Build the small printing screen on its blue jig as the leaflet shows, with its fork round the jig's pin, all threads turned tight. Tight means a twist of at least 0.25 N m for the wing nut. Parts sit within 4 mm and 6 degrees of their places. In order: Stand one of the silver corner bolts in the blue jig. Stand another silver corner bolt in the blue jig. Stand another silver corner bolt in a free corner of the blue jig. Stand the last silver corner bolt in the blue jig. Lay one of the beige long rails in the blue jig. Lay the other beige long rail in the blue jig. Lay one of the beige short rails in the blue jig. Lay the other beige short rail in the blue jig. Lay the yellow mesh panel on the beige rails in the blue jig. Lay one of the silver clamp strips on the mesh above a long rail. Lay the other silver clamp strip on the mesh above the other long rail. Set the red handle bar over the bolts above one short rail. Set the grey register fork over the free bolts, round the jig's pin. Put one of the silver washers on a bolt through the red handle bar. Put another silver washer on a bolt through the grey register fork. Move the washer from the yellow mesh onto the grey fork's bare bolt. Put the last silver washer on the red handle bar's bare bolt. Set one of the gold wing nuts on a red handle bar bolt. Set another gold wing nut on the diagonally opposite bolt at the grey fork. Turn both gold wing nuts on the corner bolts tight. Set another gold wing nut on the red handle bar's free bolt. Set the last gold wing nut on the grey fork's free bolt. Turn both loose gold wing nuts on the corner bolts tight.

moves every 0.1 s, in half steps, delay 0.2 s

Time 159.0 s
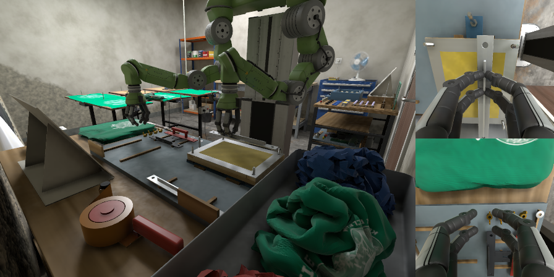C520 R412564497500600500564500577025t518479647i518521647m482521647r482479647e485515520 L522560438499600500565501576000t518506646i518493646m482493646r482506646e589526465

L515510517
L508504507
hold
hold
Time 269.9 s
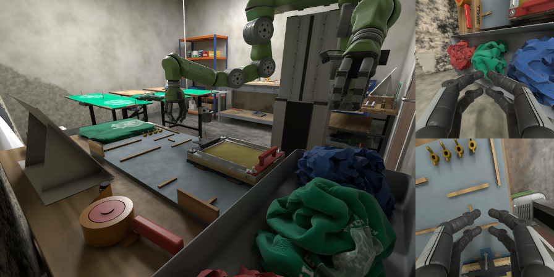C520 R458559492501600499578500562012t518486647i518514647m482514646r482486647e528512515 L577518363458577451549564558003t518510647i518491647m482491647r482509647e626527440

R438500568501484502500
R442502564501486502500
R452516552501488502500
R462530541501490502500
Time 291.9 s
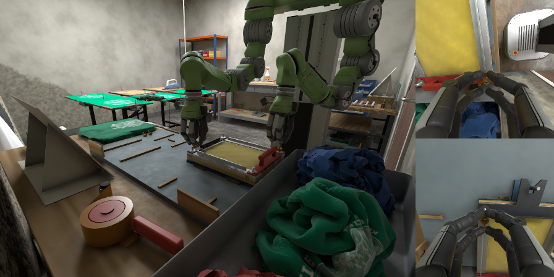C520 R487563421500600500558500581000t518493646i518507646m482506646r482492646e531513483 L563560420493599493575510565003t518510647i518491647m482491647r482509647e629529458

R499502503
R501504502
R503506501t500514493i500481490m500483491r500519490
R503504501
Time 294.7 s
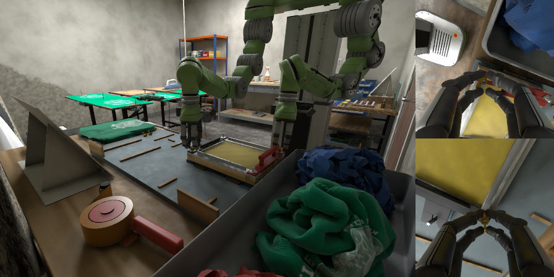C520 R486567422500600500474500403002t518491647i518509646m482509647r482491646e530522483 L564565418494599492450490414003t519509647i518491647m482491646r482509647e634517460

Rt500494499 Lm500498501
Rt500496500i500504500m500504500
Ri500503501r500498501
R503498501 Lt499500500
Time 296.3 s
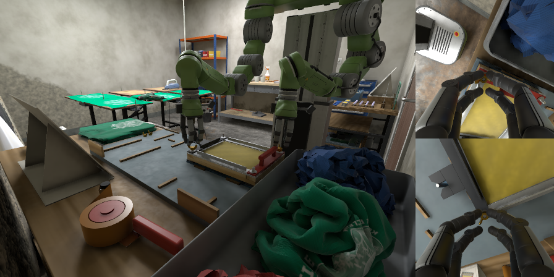C520 R486562422501600500563500422005t518490647i518510647m482512646r482490647e530518482 L565563418494599492474490404003t519509647i518491647m482490647r482509647e634518460

R501498502500390500500t500500501i500501500m500498500r500500501 L503498501501492502500
R503498501500388500500t500499501i500503501r500498501 L503492501504452505500
R503498501500390500500r500497501 L500486500506408508500
R501498502500390500500m500501501 L500490500507386510500
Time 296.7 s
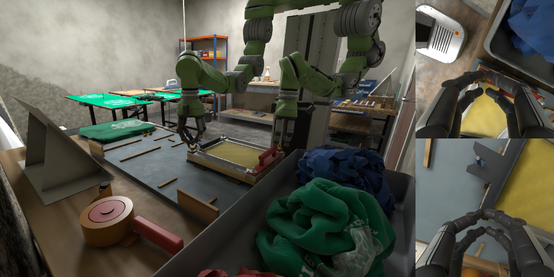C520 R486562422501600500600499493001t518491647i518508646m482509646r482492646e530515483 L565562418494600492488492401003t519509647i518491647m482490647r482509647e634518460

R501500502498390501500 L501496502509380509500
R501498502498388501500 L501498502509380509500
R501498502500388500500 L501498502507380510500
R503498501500390500500 L501500502507382510500
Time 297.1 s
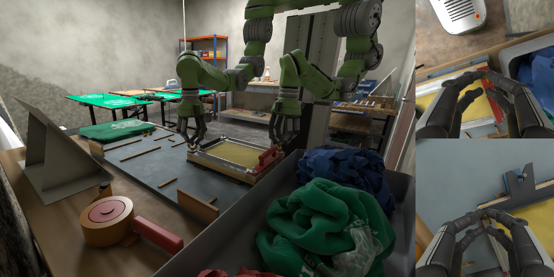C520 R486562422500600500573500569003t518491647i518509646m482510647r482491646e531513483 L564561418494600492568499427003t519509647i518491647m482490647r482509647e632523459

R503498501500390500500 L503500501509382509500
R501498502498390501500 L503498501509380509500
R501498502498390501500e501496502 L501498502509380509500e494514496
R501498502500390500500e500504500 L501500502507382510500e497506499
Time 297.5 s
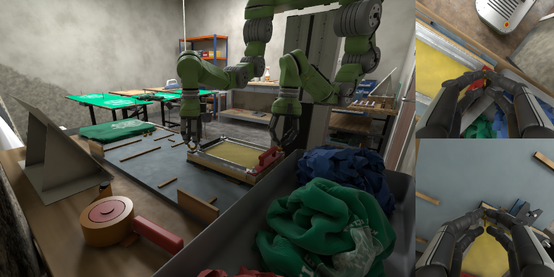C520 R486562422500600500499500600003t518491647i518509646m482510647r482491646e531510484 L565561418493599492600507507003t519509647i518491647m482490647r482509647e631528458

R503500501500392500500 L501502502507384510500
R501502502500402500500 L501504502506398508500e497510499
R501506502500424500500 L503506501505422506500
R501514502500482500500 L503516501501482502500
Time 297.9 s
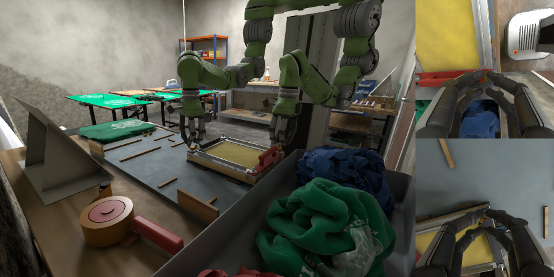C520 R486562422500600500429500570003t518491647i518509646m482510647r482491646e531509484 L564561418493599492561511579003t519509647i518491647m482490647r482509647e630530458

R504518503500544500500 L501520502496546497500
R503512501500590500500 L501514502495590494500
R501504502500612500500 L503504501494610492500
R501502502500620500500r500499501 L503502501491618491500
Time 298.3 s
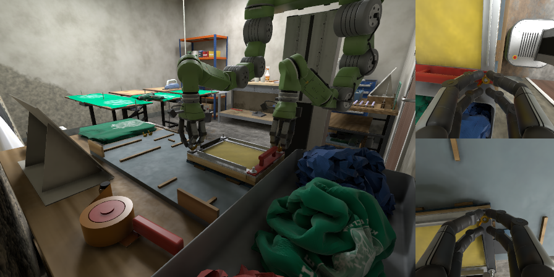C520 R486565422500600500444500583003t518491647i518509646m482510647r482491646e531511484 L564565418493599492576510565002t519509646i518491647m482491647r482509647e631530458

R501500502500622500500i500501501 L501502502491620491500
R501500502501622502500 L501500502491620491500
R501500502501622502500 L502500499491620491500t499502501
R501500502500620500500r500498501 L500500500490620489500
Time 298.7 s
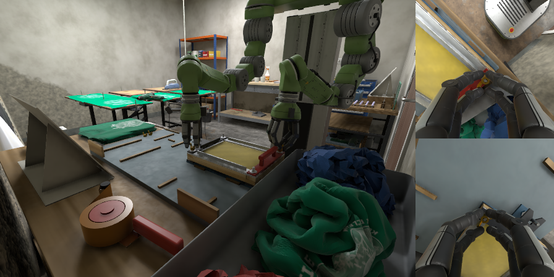C520 R486565422500600500530500596002t518491647i518509646m482510647r482491646e531514483 L564565418493599493598506482002t519508646i518491647m482491647r482509647e632527459

R501500502500622500500 L501500502490620489500
R501500502500622500500 L501498502493620490500
R503500501500620500500 L502498499493620490500m500499500
R501500502500620500500 L502500499491620491500t500502500
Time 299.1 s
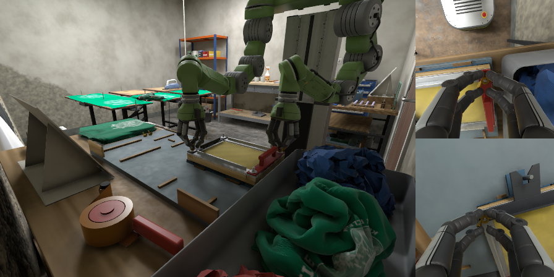C520 R486565422500600500593500536003t518491647i518509647m482510647r482491647e530517483 L564565418494600492548496412003t518509647i518491647m482491647r482509647e633523459

R500500500500622500500 L500500500491620491500
R501500502500622500500i500502501 L501498502491620491500
R501498502500604500500 L501498502492604493500
R501494502500520500500e499506498 L501492502499522498500e500482500
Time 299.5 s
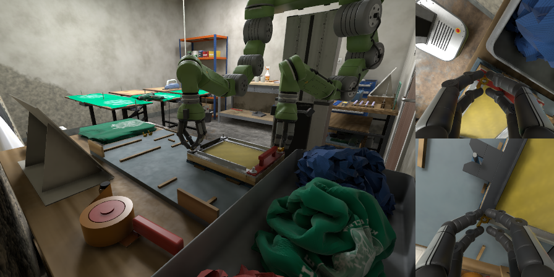C520 R486565422500600500586500450002t518491647i518509647m482510647r482491647e530519483 L565565418494599492461490408003t518510646i518491647m482491646r482509647e634520460

R501488502500432500500 L501484502504434505500
R500482500500390500500 L501480502506390508500t500499500
R503482501500380500500i500499500r500501500e498490496 L501482502507380510500e494508496
R504488503500378500500i500499499e499500498 L503488501507380510500e494510496
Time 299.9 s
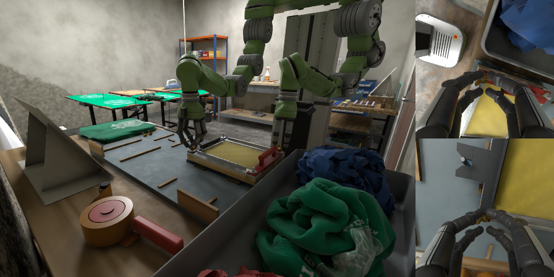C520 R486563422500600500596500473004t518491647i518511647m482510647r482490647e530519482 L564563418494599492485491401004t518511647i518491647m482490647r482509647e634519460

R503494501500380500500 L503496501509380509500e494516496
R501498502500380500500 L500500500509380509500
R501498502500380500500 L500500500507380510500
R501500502500380500500 L501500502507382510500
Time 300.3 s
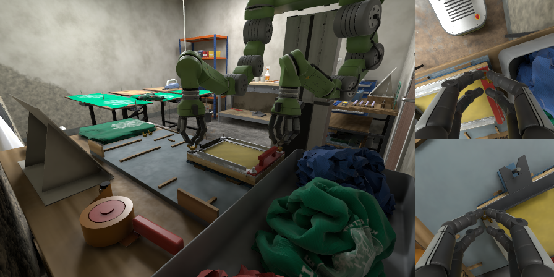C520 R486562422500600500581500559003t518491647i518509646m482510647r482491647e530517482 L564561418494600492568499427003t518510647i518491647m482490647r482509647e632522459

R501498502500380500500 L501498502508382512500
R503498501500380500500 L503498501509380509500
R503498501498380501500 L503498501509380509500
R501498502498380501500 L501500502507382510500
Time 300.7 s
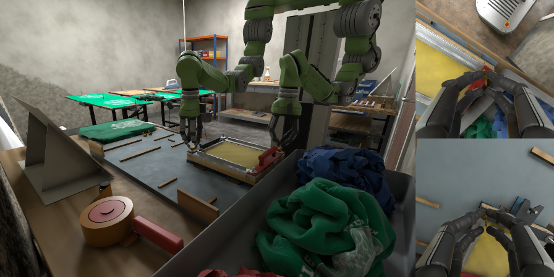C520 R486562422500600501505499600003t518491647i518509646m482510647r482491647e530514483 L565561418493599493600507507003t518510647i518491647m482490647r482509647e631527458

R502500504500382500500e501496502 L501500502507384510500e497508499
R501502502500396500500 L501504502506396508500
R501506502500422500500 L503508501505422506500
R501514502500484500500 L503516501501484502500
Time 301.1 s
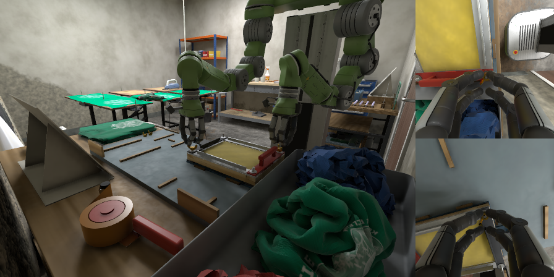C520 R486562422500600500429500570003t518491647i518509646m482510647r482491647e531513483 L564562418493599492561510579003t518510647i518491647m482490647r482509647e630530458

R501518502500546500500 L501520502498546496500
R503512501500588500500 L501514502495588494500
R503504501500612500500r500499500 L503506501492610493500
R501500502500620500500 L503502501491620491500
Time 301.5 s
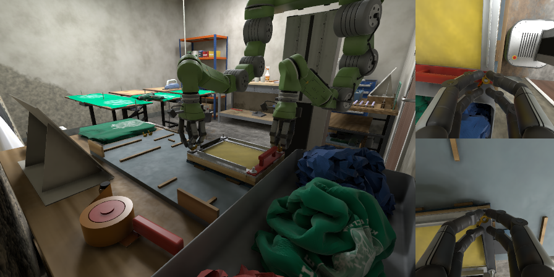C520 R486565422500600500444500583002t518491647i518509646m482510647r482492647e531515483 L564565418493599493575510565002t518508646i518491647m482490646r482509647e631531458

R501500502500620500500i500501501 L503502501490620489500
R500500500500620500500 L501500502491620491500t500502501
R501500502500622500500r500498500 L501500502493620490500
R501500502501622502500 L502500499493620490500
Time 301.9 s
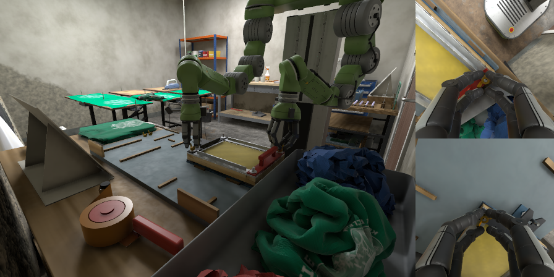C520 R486565422500600500529500596003t518491647i518509647m482510647r482492646e530517483 L564565418493599492598505482002t518508646i518491647m482491646r482509647e632527459

R503500501501612502500 L502500499491612491500t500502501
R503500501500570500500r500497501 L501500502495570494500
R501500502500528500500 L501498502496528497500t500503501
Lm500500501
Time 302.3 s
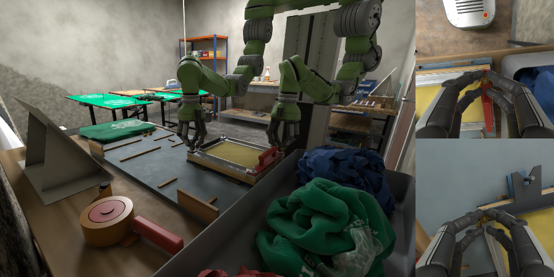C520 R486565422500600500586500550003t518491647i518509647m482510647r482491646e530519483 L564565418494600492560498420003t519509647i518491647m482491646r482509647e633524459

hold
R501498502500506500500 L503500501500506500500
R500498500500548500500 L503500501498548496500
R500500500500594500500i500501500 L503500501494594492500
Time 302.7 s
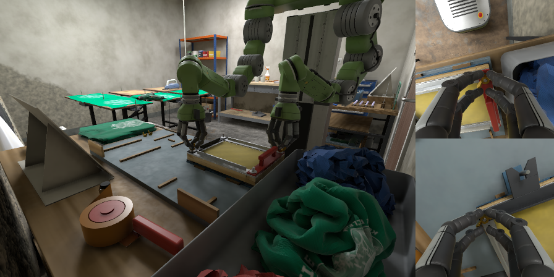C520 R486565422500600501589500546003t518491647i518509647m482510647r482491646e530519483 L564565418494599492557497418003t519510647i518491647m482491647r482509647e633524459

R503500501500616500500 L501500502491616491500
R503498501500620500500 L500500500491620491500t499501500m500500499
R501500502500622500500r500498501 L500500500493620490500
R501498502500606500500 L500498500494604492500
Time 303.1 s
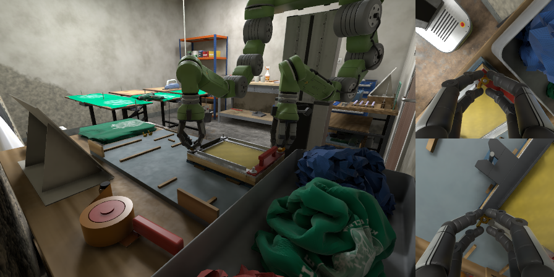C520 R486565422500600500596500471003t518491647i518509647m482510647r482490646e530521482 L565565418494599492482491402004t519510647i518491647m482491647r482509647e634521460

R501492502500522500500r500498501 L501490502497522499500
R501486502500432500500 L501484502503432505500
R501482502500388500500r500501500e499490498 L501480502507390510500t500499500e493506495
R501484502500380500500e498486496 L501482502509380509500e491508495
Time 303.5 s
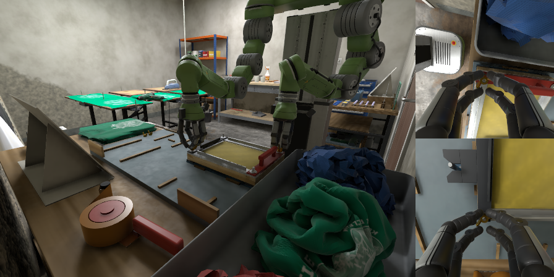C520 R486564422500600500588500453003t518491647i518510647m482510647r482489647e530521482 L564564418494599492464490407004t518511647i518491647m482491646r482509647e634520460

R503488501500380500500e499492498 L503488501509380509500e491512495
R503496501500380500500 L501496502509380509500
R503500501500380500500i500499500 L501500502509380509500
R501498502500380500500 L501498502507382510500
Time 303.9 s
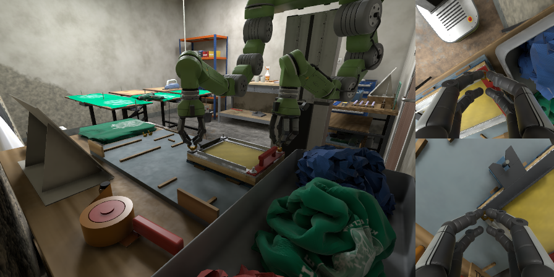C520 R486562422500600501592500539003t518491647i518510647m482510647r482490647e530519482 L565561418494600492551497414003t518509647i518491647m482491646r482509647e632522459

R501498502500380500500 L503500501507382510500
R502498504500380500500 L501500502509380509500
R503498501500380500500 L501500502509380509500
R501498502500380500500e500494500 L503498501507382510500e496510497
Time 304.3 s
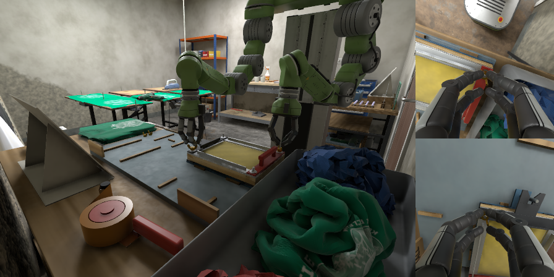C520 R486562422500600501527499596003t518491647i518509647m482510647r482490647e530517482 L564561418493600493599505485003t518509647i518491647m482491646r482509647e631527458

R501498502500380500500 L503498501507382510500e500502500
R501498502498382501500 L501500502507384510500
R503502501500396500500e502496504 L501504502507398510500e496510497
R502508504500422500500 L501508502505422506500
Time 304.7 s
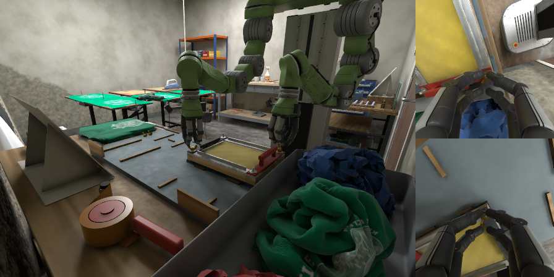C520 R486562422499600500442499582002t518491647i518509647m482510647r482490647e531515483 L564561418493599492574510566003t518509647i518491647m482491646r482509647e630530458

R501514502500484500500 L503516501503482501500
R501518502500546500500 L501520502496544497500
R501510502500588500500 L501514502493588495500
R503502501500610500500i500501500 L501504502493612490500
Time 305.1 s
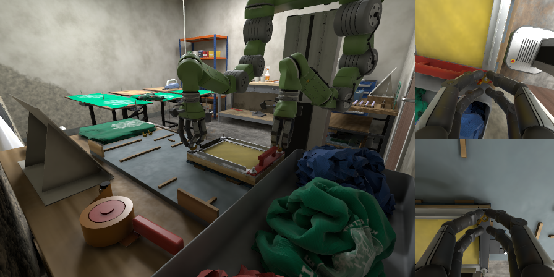C520 R486565422499600500430499571002t518491647i518509647m482510647r482490647e531516483 L564565418493599492562510578003t518509646i518491647m482491646r482509647e631531458

R503502501500620500500 L503502501492620488500m500499501
R501502502500622500500 L503502501491620491500t501502501
R501500502500622500500 L503502501491620491500
R501500502500620500500 L503500501493620490500
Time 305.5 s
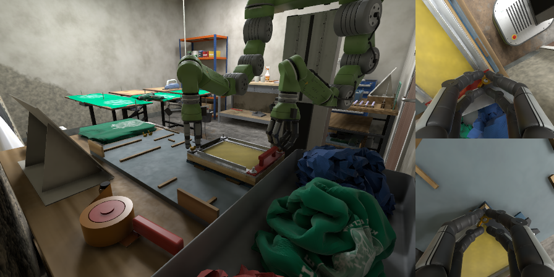C520 R486565422500600501507499600002t518491647i518509646m482510647r482491647e530518483 L564565418493599492600507504001t518508646i518491647m482491647r482509647e632528459

R501500502500620500500i500502501 L501500502493620490500t500503501
R501500502500622500500r500499500 L500500500491620491500
R503500501500622500500 L503500501491620491500t499503501
R503500501500620500500 L503498501491620491500
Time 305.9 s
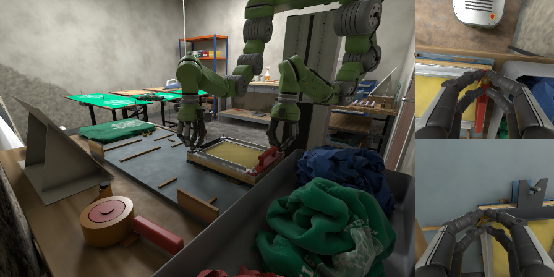C520 R486565422500600500583500556003t518491647i518509647m482510647r482491647e530520483 L564566418494600492566498425003t519509647i518491647m482491647r482509647e633525459

R501500502500620500500e499506498 L501498502491620491500e505470502
R501498502500620500500 L500500500491620491500
R501500502502622499500 L502500499493620490500
R500498500502604499500 L502498499494604492500
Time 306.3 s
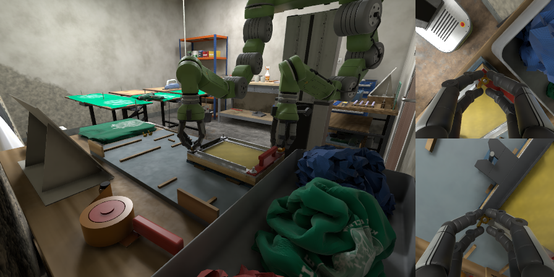C520 R486566422500600500596500471003t518491647i518509647m482510647r482491646e530522483 L564566418494599492482491402004t519510647i518491647m482490647r482509647e634519460

R501492502500522500500 L501492502497522499500
R503486501498434501500 L501484502503432505500
R503482501500390500500 L501480502506390508500t500499500
R501484502500380500500i500499500 L501482502507380510500t500498499
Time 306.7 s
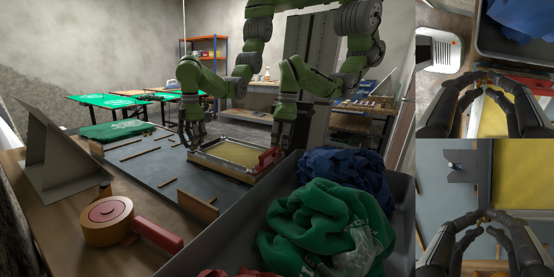C520 R486564422500600500588500453004t518491647i518510647m482510647r482490646e530521482 L565564418494599492464490407005t518511647i518491647m482490647r482509647e634518460

R501488502500378500500e497494499 L501490502510380511500e493510495
R503496501500378500500 L501496502509380509500
R503498501500380500500 L501498502509380509500
R501498502500380500500 L501498502507380510500
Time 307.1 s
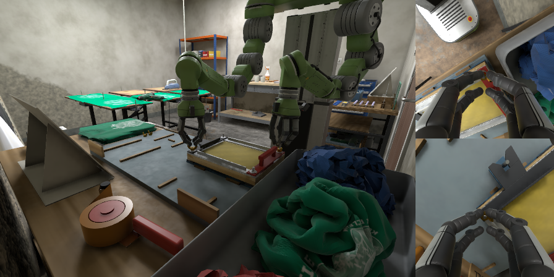C520 R486562422500600500592499539003t518491647i518510647m482510647r482490647e529520482 L565562418494600492550497414003t518509646i518491647m482490647r482509647e633521459

R501498502498380501500 L503500501507382510500
R501498502498380501500 L503500501509382509500
R502498504500380500500 L501498502509380509500
R501498502500380500500 L501498502507380510500
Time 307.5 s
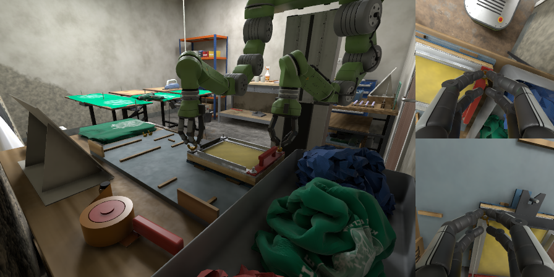C520 R486562422500600500527500596003t518491647i518509647m482510647r482490647e530518482 L565562418493600493599505485003t518509646i518491647m482490647r482509647e632526458

R501500502500380500500e500494500 L501500502507382510500e496514497
R503500501500382500500 L503500501509384509500
R503500501498398501500 L503504501509398509500e496510497
R501506502500422500500 L500508500504422507500
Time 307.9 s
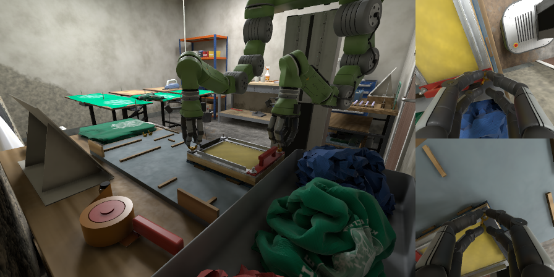C520 R486562422500600500442500582003t518491647i518509647m482510647r482490647e530516483 L565562418493600493574510567003t518509646i518491647m482490647r482509647e630530458

R501514502500482500500 L501516502501484502500
R501518502500544500500 L501520502496546497500
R501512502498590501500 L503514501494588492500
R501504502500612500500 L501506502493610490500
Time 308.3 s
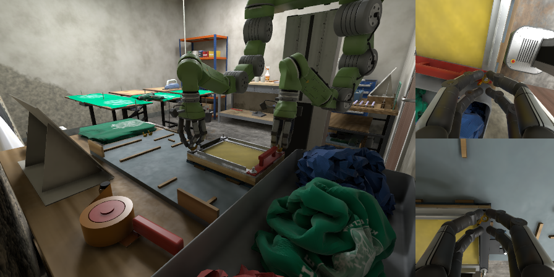C520 R486565422500600500429500571002t518491647i518509647m482510647r482491646e531516483 L564565418493599493562510578002t518509646i518491647m482490647r482509647e631532458

R503500501500620500500i500501500 L503502501491618491500t500502501
R503500501500622500500 L503500501491620491500
R501500502500620500500 L503500501491620491500
R501500502500620500500 L501500502493620490500t500503501
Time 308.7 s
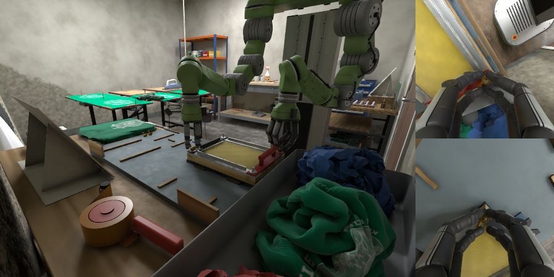C520 R486566422500600500507500600002t518491647i518509647m482510647r482491646e530519483 L564565418493599492600507505002t518508646i518491647m482491647r482509647e632529459

R501500502500622500500 L501500502493620490500
R501500502500622500500r500499501 L502500499491622491500t500503501m500500499
R501500502500622500500 L503500501491620491500
R503500501500612500500i500501500e499506498 L503500501491612491500e506472504
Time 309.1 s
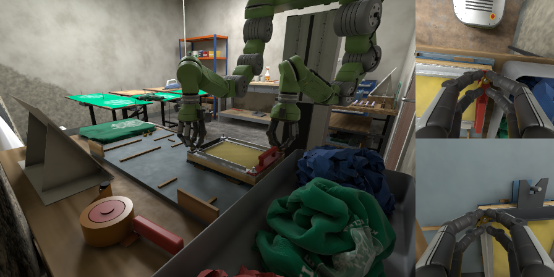C520 R486566422500600500583500556002t518491647i518509647m482510647r482491646e530521483 L564566418494600493566499425003t519509646i518491647m482491647r482509647e633525459

R503500501502570499500 L501500502495570494500t500502501
R501498502502526499500i500502500 L500498500499526498500m500500501
hold
hold
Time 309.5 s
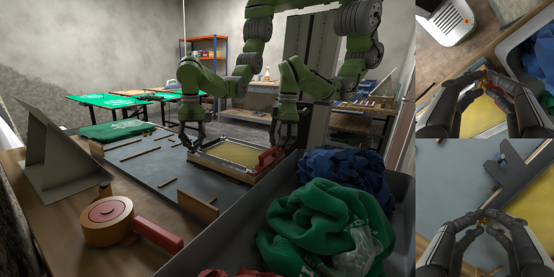C520 R486566422500600501600499506003t518491647i518509646m482510647r482491647e530521482 L565566418494600492518494402004t519510647i518491647m482491646r482509647e634521460

hold
Lt499501501m500499500
hold
Rr500498500 L501500502
Ri500500501
